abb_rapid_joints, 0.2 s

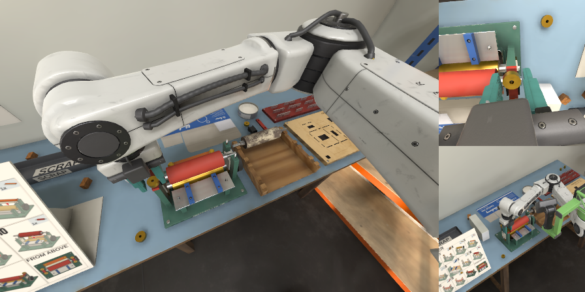R joints 22 94 -88 123 94 -90 -83, 724 238 162, 0 0 -100, -7 100 0, 34. Torso joints 361. Base. Head -25 50. Camera 512 162 478, 58 -27 -76, -43 -91 0
MoveAbsJ [22.1,93.6,-88.2,123.1,94.0,-89.5,-83.0], vmax, fine, tool0;
g_MoveTo 33.7;
Set_torso [360.8];
Set_base [0.0,0.0,0.0];
Set_head [-25.2,49.8];

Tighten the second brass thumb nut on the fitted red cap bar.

MoveAbsJ [22.1,92.3,-87.6,123.3,93.1,-90.8,-111.0], vmax, fine, tool0;
Set_torso [362.2];
Set_base [0.1,-0.1,0.0];
